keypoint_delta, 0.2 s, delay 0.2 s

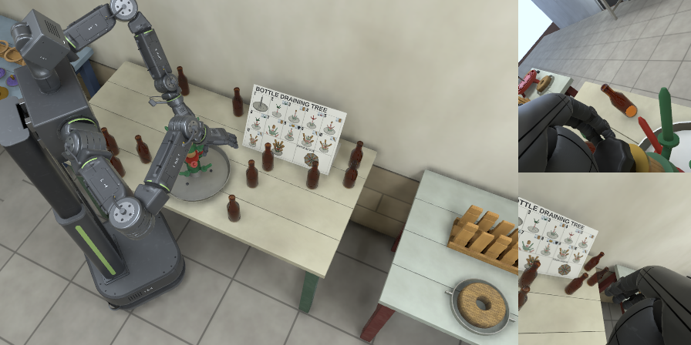R -147 1198 870, 0 100 0, 88 0 47, 81, tips 13 -10 103, 18 89 104, 3 90 105, -11 90 102, -24 88 86. L -308 1419 1115, 1 100 0, -63 1 78, 32, tips 12 -15 104, 20 -59 105, 5 -60 105, -8 -35 48, -18 -35 43. Base. Camera 1727, -1 84 54, 100 1 0

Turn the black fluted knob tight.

R500500499 L500499501541499495454500505t502477495i499510498m500509497r500500500l500499499 B500500500
